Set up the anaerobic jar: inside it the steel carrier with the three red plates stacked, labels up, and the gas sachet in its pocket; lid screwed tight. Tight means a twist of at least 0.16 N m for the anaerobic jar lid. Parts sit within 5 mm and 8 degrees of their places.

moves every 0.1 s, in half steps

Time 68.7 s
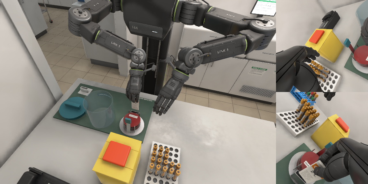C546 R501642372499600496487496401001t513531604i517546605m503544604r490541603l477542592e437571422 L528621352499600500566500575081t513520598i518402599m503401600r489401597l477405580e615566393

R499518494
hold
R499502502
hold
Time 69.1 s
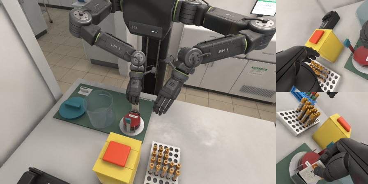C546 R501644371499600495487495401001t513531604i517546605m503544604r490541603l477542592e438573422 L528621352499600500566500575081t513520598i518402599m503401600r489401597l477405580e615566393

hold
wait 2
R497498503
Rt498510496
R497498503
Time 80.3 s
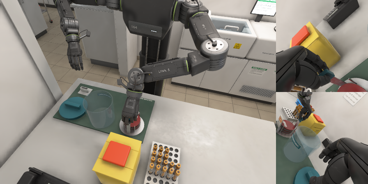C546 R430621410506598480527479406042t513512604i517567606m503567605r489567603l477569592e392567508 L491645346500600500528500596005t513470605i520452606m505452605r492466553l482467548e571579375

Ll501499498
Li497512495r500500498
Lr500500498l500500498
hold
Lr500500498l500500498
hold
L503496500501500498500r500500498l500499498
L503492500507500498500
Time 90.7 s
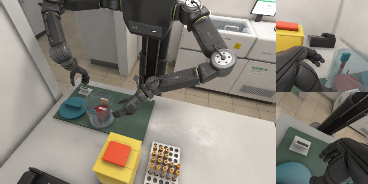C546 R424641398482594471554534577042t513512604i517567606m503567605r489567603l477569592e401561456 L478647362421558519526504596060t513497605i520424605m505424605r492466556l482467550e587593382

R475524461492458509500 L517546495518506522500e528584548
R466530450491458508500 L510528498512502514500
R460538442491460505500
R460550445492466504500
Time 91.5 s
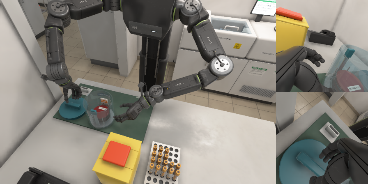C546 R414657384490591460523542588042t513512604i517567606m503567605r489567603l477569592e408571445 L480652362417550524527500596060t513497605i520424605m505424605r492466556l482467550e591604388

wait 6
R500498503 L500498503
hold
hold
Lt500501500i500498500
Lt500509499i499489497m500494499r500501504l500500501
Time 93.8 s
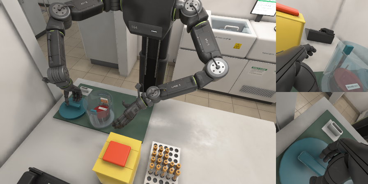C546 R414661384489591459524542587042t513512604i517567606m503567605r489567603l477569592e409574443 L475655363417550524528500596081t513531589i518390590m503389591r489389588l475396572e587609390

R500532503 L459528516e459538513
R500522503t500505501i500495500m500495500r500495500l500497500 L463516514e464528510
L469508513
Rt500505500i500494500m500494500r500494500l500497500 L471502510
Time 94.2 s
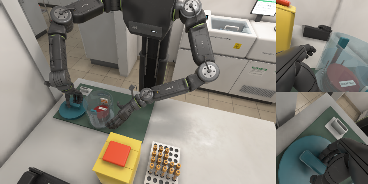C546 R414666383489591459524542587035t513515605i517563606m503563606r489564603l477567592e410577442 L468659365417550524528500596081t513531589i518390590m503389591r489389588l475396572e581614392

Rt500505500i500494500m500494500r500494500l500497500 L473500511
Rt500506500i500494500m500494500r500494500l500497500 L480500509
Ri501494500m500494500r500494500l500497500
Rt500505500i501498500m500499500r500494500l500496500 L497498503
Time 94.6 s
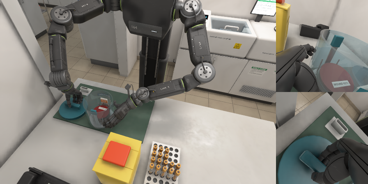C546 R414666384489591459524542587024t513521605i517557606m503557606r489556603l477563592e410577442 L464660366417550524527500596081t513531589i518390590m503389591r489389588l474396571e577615392

Rt500504499i500497499m501498499r500494499l500494500
Rt501513496i499493498m501496498r501497499l500490500 Lt500495506i500505505m500506505r500506505l502505506
Rt501520493i499489497m500494498r501496499 Lt500490509i500511509m500511509r500512509l502510510
Rt501522493i500489497m500494498 Lt500489508i500513509m500512509r500512509l501510509
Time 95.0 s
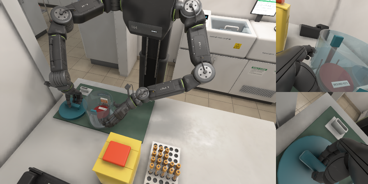C546 R414666383489591460524542588021t513522605i517556605m503556605r490554603l477553592e410577442 L464659366417550524528500596081t513528593i518395594m503395596r489395593l476401577e577615392

Ri500488497m500494498 Lt500497503i500502501m500500499r500505503l500502501
R502498501497502500500t501521493 Lt500499499i500501499
R502500501
Rr500496498 Lt500496502i500505503m500502502r500503502l500502502
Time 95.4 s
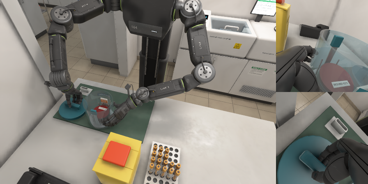C546 R414666383489591459524542587020t513522605i518555606m503555605r490554603l477552592e410577442 L464659366417550524527500596081t513526594i518397595m503396595r489400596l476403578e577615392

R502498501500500500500
Lm500503502
hold
Rr501497499 Lt500498501i500506503m500502501r500501501l500501501
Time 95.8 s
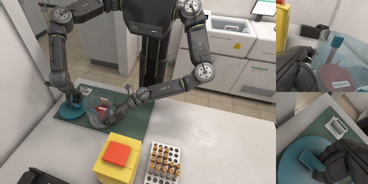C546 R414666383489591460525542587020t513523605i518555606m503555605r489554602l477552592e410577442 L464659366417550524527500596081t513522597i518399597m503399598r490403598l476406581e577615392

Lt500498501m500502501r500502501
R500492503500500500500 Lt500497501i500507503r500502501l500502502
R500482500507500498500 Li500508504m500502501r500502501
R498466496511500496500
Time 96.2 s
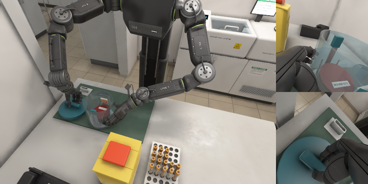C546 R414664383490592462525539588019t514524604i518556606m503555605r490554602l477552592e411577442 L464659366417550524527500596081t513520597i517399597m503400599r490405599l476408583e577615392

R499450494514500496500
R499428494513496497500e510468485
R498406499508492499500e502440491
R499386502504490498500e497420500
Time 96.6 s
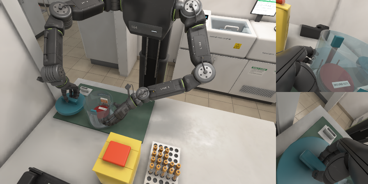C546 R414651382492594468523533592019t514524604i518556606m503555605r490554602l477552592e412571440 L464659366417550524527500596081t513520597i517399597m503401599r490405599l476408583e577615392

R499376504501488498500e499404504
R503370503500486500500i499487495r500497499e512392502
R510370500500486500500e528384497
R535392492502486501500e541404487
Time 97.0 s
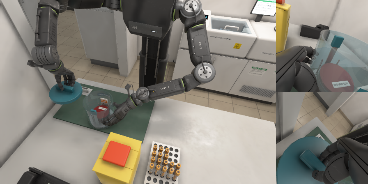C546 R414629382495594467515533593019t514524604i517556605m503555605r490554602l477552592e412552442 L464659366417550524527500596081t513520597i517399597m503401599r490405599l476408583e577615392

R570430480502486501500e548442472
R603468470502484501500e554476459
R619490464500484500500e559496450
R624498464500486500500e563506448 Li501508504m500502501r500502501
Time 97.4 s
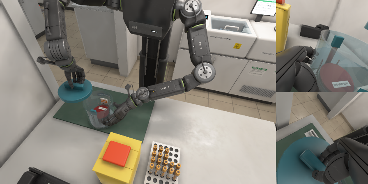C546 R432623377497594467506533594019t514524604i517556605m503555605r490553602l477552592e421544436 L464659366417550524527500596081t513520597i518399597m503401599r490405599l476408583e577615392

R624502464500486500500e568510447
R616506468500486497500e567514452
R599510472498488499500e562516458
R571516482498492499500e546520468
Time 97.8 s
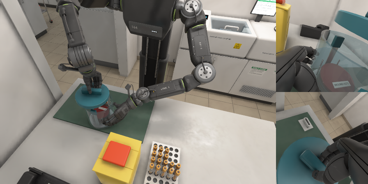C546 R452625370500595467499533595019t514524604i517556605m503555605r490553602l477552592e433546428 L465659366417550524527500596081t513520597i518399598m503401599r490406600l476408583e577615392

R540524491 Lr500503501
R516522500
R503514503
hold
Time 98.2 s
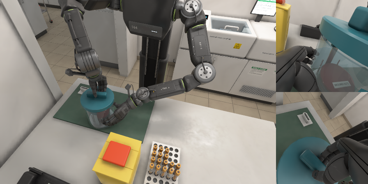C546 R455628369500594467498533594019t514524604i517556605m503555605r490553602l477552592e436549425 L465659366417550524527500596081t513520597i518399598m503401599r490406600l476408583e577615392

hold
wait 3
R496496505
hold
hold
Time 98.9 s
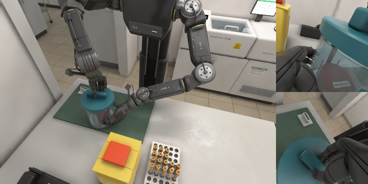C546 R455628370501594467498533594019t514524604i517556605m503555605r490553602l477552592e436549425 L465659366417550524527500596081t513520597i518399598m503401599r490406600l476408583e577615392

Li499507503m500502501r500502501
R499498504
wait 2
R499502502501496498500
R499504502504494498500
R497508500504494498500
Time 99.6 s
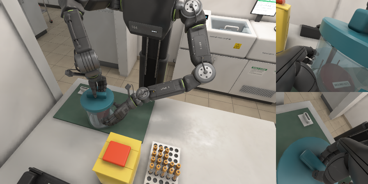C546 R455629369502595468497532595019t514524604i517556605m503555605r490553602l477552592e436550425 L465659366417550524527500596081t513520597i518400598m503402600r489406600l476408583e577615392

R499510502
R499514502501496498500
R500514503500498500500
R499512504t500519494
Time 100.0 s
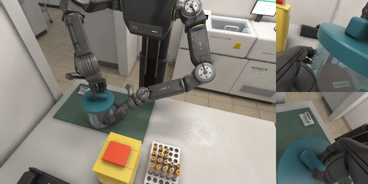C546 R455632369503595470495531595019t514524604i517556605m503555605r490553602l477552592e437552424 L465659366417550524527500596081t513520597i518400598m503402600r489406600l476408583e577615392

R499510504
R499506504
Re507504495
hold
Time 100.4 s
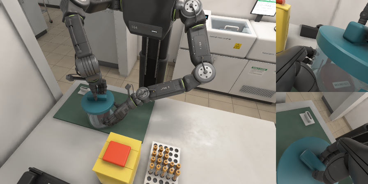C546 R455633369503595469495531595019t514524604i517555605m503555605r490553602l477552592e437553424 L465659366417550524527500596081t513520597i518400598m503402600r489406600l476408583e577615392

hold
hold
R500502503500512500500
R500502503498526499500e489518501
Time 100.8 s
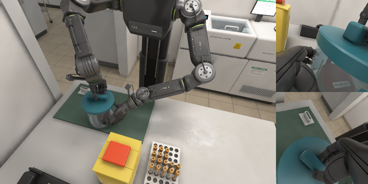C546 R455633369502595469498531595019t514524604i517555605m503555605r490553602l477552592e437553424 L465659366417550524527500596081t513520597i518400598m503402600r489406600l476408583e577615392

R502502504496544499500
R503502503494560501500
R505502504493578502500
R506502502493592502500t500519493r500499500
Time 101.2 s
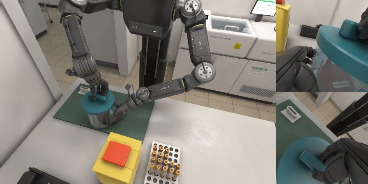C546 R455633369489594468533534588019t514524604i517555605m503555605r490553602l477552592e434554425 L465659366417550524527500596081t512520597i518400598m503402600r489406600l476408583e577615392

R507502501493598502500e472514513
R506502499493602505500e469520513
R504502498493602505500
R505502497495602506500
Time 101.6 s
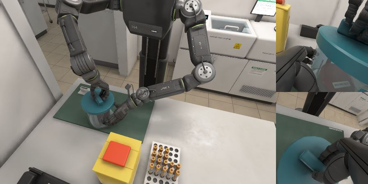C546 R456633369469592478576538552019t513523604i517555605m503555605r490553602l477552592e428556428 L465659366417550524527500596081t512520597i518400598m503402600r489406600l476408583e577615392

R504502495495602506500
R504502495497602507500e492496507
R502502494498602506500t500521493i500489497m500496499 L497500503500502500500
R499500494499602504500
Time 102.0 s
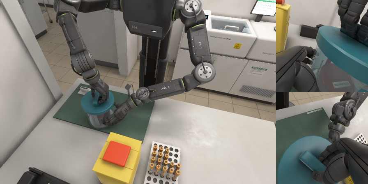C546 R456633369458591500591542498020t513522605i517554605m503555604r490553602l477552592e427554429 L464659366417550524528500596081t513520597i518399598m503402600r489406600l476408583e577615392

R498500493499600502500e493496505
R497500495499600502500
R497500495500600500500e493498505
R495500496500602500500e492504504
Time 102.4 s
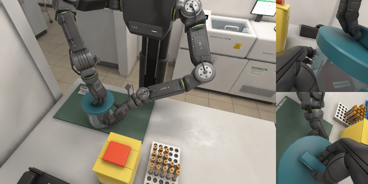C546 R456633368466591524573542445020t513522605i518554605m503555605r490553602l477552592e425552430 L464659366417550524528500596081t513520597i518400598m503402600r489406600l476408583e577615391

R495500496500602500500e488510506
R494500498500600500500
R494500498500600500500e499498502
R493500499500600500500e500498500
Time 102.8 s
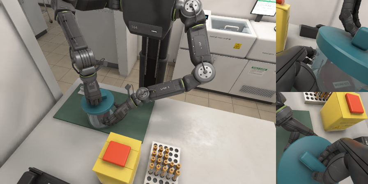C546 R456634368486591539528541413020t513522605i518554605m503555605r490553602l477552592e424552432 L464659366417550524528500596081t513520597i518400598m503402600r489406600l476408583e577615392

R494500501502602501500e498508499
R493500502502602501500
R493500502500602500500e503504497
R493500505500600500500
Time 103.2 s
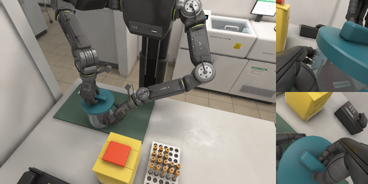C546 R455634368512591540472541413020t512522605i518554605m503555605r490553602l477552592e423552432 L464659366417550524528500596081t513520597i518400598m503402600r489406600l476408583e577615392

R493500505501600498500
R495500506501600498500
R495500506501602498500
R497500507501602498500e519492489
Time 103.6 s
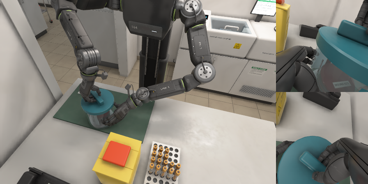C546 R455634368533591525427541445020t512522605i517554605m503555605r490554602l477552592e424551431 L464659366417550524528500596081t513520597i518400598m503402600r489406600l476408583e577615391

R498500509501602498500t502522492i500490497e521494486
R498500509501600498500e520496488
R501500508501592498500e517500488
R501500508501582498500
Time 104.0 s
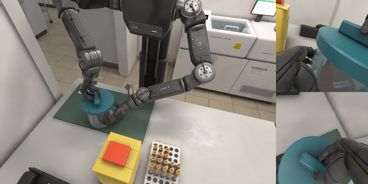C546 R454634368541591503409541495020t511522604i518553605m503556605r490555602l477552592e428549430 L464659366417550524528500596081t513520597i518400598m503402600r489407600l476408583e577615391

R504500508501570498500t505522493i500492498l500498499
R504500508500560497500
R505500507501550496500
R505500504501540496500t507523493i499493498m500495500r499496499l500498500
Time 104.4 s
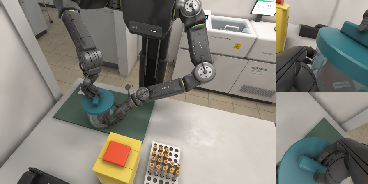C546 R454634369540591489413541526021t508520605i518551605m503556605r490557603l477555592e429549429 L464659366417550525528500596081t512520597i518400598m503402600r489407600l476408583e577615391

R506502502500528497500t509524492i499495498
R506502502t512525492i499496499m500495499r499495499
hold
Rt514525492i500498499l497495499
hold
R507502501499502494500t512519495i500498499m500496499r499496499l499496500 Li500504502m500501500
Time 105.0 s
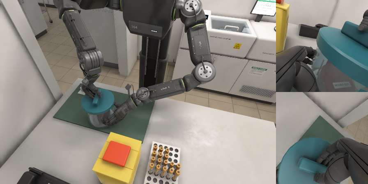C546 R454634369538591486414541532021t507520605i518551604m504556605r489559603l478557592e429549429 L465659366417550525529500596081t512520597i518401598m503402600r489407601l476408583e577614391

R506502499499496494500t504507499i500499500m500499500r500499500l499499500e504500498 Lt501500500i500501501m500501500r500501500
R506502499499488494500t500499500i500500501m500501500r500501500l500501500 Lt500501500i500499500m500499500r500499500
R506502499500482497500t500499500i500501500m500501500r500501500 Lt500501499i500499499m500498499r500498499l500499499
R506500499500480497500t500498500i500501500m500502500r500502500l500502500 Lt499502498i500499498m500498498r500498499l500498498
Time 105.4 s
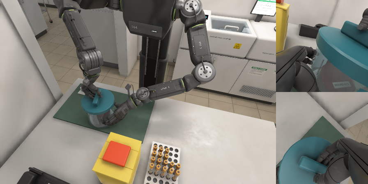C546 R454634369540591489413542526024t507519605i518553605m504558605r489560603l478558592e429549429 L464660367417550525529500596081t511521597i518399598m503401600r489406600l476408583e577615391

R504500501500482497500t500497500i500502500m500502500r500503500l500503500 Lt499503498i500498498m500497498r500497498l500497497
R503498500500484497500t501495500i500506500m500506500r500505500l499507500 L502498501t501507495i500494495m500493495r500493495l500493494
R502496501500488500500t503492500i499513500m500510500r500509500l499511500 L513496497t502510492i500491493m500490493r500487491l499489490
R502492501500492500500t504494500i499514500m500507500r500506500l499508500 L526494493m500492494l498491490
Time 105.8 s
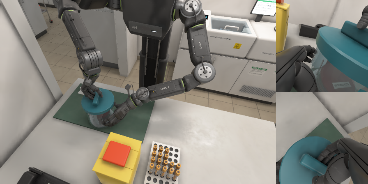C546 R454634369542591493411542518036t509514605i518560605m504564606r489566603l478565592e429549429 L465659366417550524528500596081t512529592i518393592m503394594r489398595l476400576e578615391

R502484504t503497500i500507500m500503500r500502499 L543490488t501503497i500497497r500492494l499495494
R502472504500496500500t502500500i500501500r500499499 L554484487r500495496l499497496
R497448507500496500500m500499500 L562468483
R492428517500492500500r500499500 L565448483
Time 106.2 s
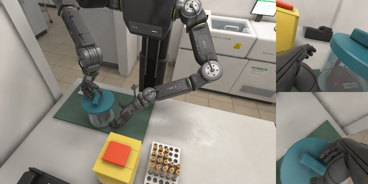C546 R455629369542591494411542515043t512511605i518567605m504567606r489568602l477569592e428547430 L473657364417550524528500596081t513531589i518390589m503390591r489389588l474396571e585612391

R476420540500484500500 L566430481
R461426561500474500500e451446564 L565420483
R454436570500468500500 L551430487
R455448569500468500500 L535450492l500499499
